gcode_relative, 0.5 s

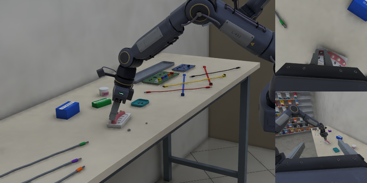R 401 -138 296, 37 93 -7, 93 -37 0, 110. L 641 341 41, 30 15 -94, 45 -89 0, 15. Camera -107 1685 620, 41 -86 -30, -91 -42 -4

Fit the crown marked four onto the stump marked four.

T1 G91 G1 X0.3 Y-0.1 Z-0.1
T2 G91 G1 X-15.9 Y-7.5 Z53.5 A0.1 B0.1 C0.0 S47.2
